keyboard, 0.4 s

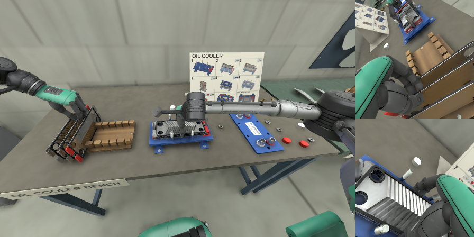R 24 383 347, 0 100 3, -12 -3 99, 81, tips 15 0 125, 24 96 126, 6 96 126, -10 43 56, -22 42 51. L -394 345 347, 6 100 1, -99 6 -12, 3, tips 15 -37 125, 24 -56 125, 6 -55 125, -10 -40 66, -22 -39 60. Base. Head -14 37. Camera 1296, 2 70 72, 100 -3 0

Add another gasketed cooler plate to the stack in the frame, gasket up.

R> a1 z2 thumb -1 -17 -1 index 0 8 -1 middle 0 11 0 L> x3 thumb 1 -9 -3 index -2 4 -1 middle 0 2 -2 ring 0 -1 -2 little 1 -1 -2
